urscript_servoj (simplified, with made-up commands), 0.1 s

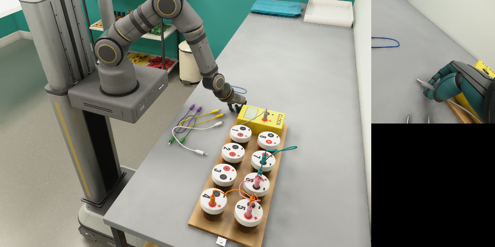R joints -13 45 3 114 131 21 -131, 472 195 11, -11 25 -96, 92 39 0, 4, tips 14 27 103, 14 50 104, 6 36 60. Torso joints 581. Base. Camera 659 -774 730, -30 71 -63, 92 38 -1
servoj([-0.2251, 0.7786, 0.0499, 1.9888, 2.2882, 0.3743, -2.2910])
rq_move(243)
set_thumb([0.014, 0.027, 0.103])
set_index([0.014, 0.050, 0.104])
set_middle([0.006, 0.036, 0.060])
set_torso([0.581])
set_base([0.000, 0.000, 0.0000])

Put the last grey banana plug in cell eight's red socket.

servoj([-0.2295, 0.7860, 0.0457, 1.9862, 2.2972, 0.3803, -2.2982])
rq_move(209)
set_thumb([0.012, 0.020, 0.105])
set_index([0.012, 0.059, 0.106])
set_middle([0.006, 0.036, 0.063])
set_base([0.000, 0.000, -0.0001])
